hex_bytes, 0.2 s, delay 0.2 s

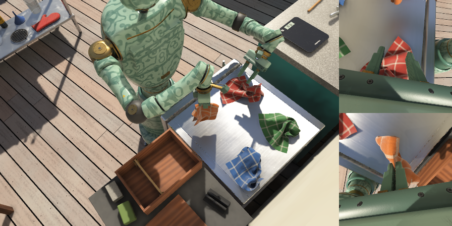R 53 993 577, 6 100 -7, -6 -6 -100, 4. L 247 1038 740, -56 70 -45, -63 -1 77, 44. Base. Camera 1177, -9 87 48, 99 10 0

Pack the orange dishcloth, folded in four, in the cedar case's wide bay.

7F07F07CC7ED80062DFBB8297FA81981482B8179FB800800800
